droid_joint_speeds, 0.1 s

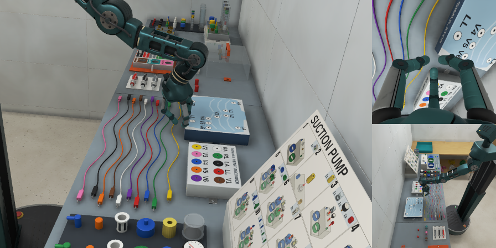R joints 23 44 36 5 -110 -5, 536 -160 82, 21 7 -98, 92 -35 18, 22, tips 0 -19 152, 17 10 152, -17 10 152. Torso joints 808. Base. Camera 242 -1289 705, 23 85 -48, 97 -22 9

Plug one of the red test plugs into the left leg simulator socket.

[-0.12, -0.22, 0.38, 0.66, -0.03, 0.80, 0.85, 0.000, 0.000, 0.000, 0.000, 0.000, 0.000, 0.000, 0.000, 0.000, 0.000, 0.000, 0.000, 0.00]
